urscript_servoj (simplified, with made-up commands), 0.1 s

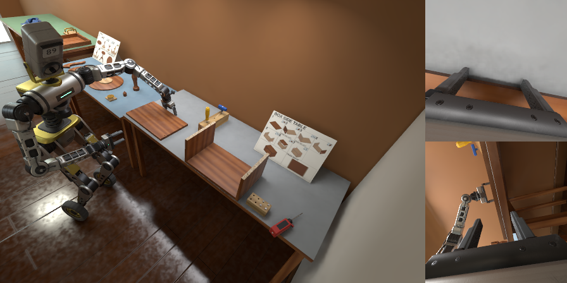R joints 9 20 -73 96 -139 -12 64, 287 143 749, 42 91 0, 0 0 -100, 60. L joints 91 65 -122 71 -95 57 77, 468 542 757, 11 23 -97, 91 -41 0, 108. Torso joints 348. Base. Camera 1132 -801 1780, -16 73 -66, 95 29 9
right: servoj([0.1658, 0.3571, -1.2747, 1.6745, -2.4191, -0.2101, 1.1225])
right: rq_move(116)
left: servoj([1.5899, 1.1370, -2.1242, 1.2362, -1.6602, 0.9908, 1.3388])
left: rq_move(4)
set_torso([0.348])
set_base([0.000, 0.000, 0.0000])

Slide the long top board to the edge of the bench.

right: servoj([0.1657, 0.3578, -1.2746, 1.6753, -2.4190, -0.2103, 1.1225])
left: servoj([1.6178, 1.1727, -2.1351, 1.4079, -1.7448, 1.0215, 1.4854])
set_base([0.000, 0.000, -0.0004])
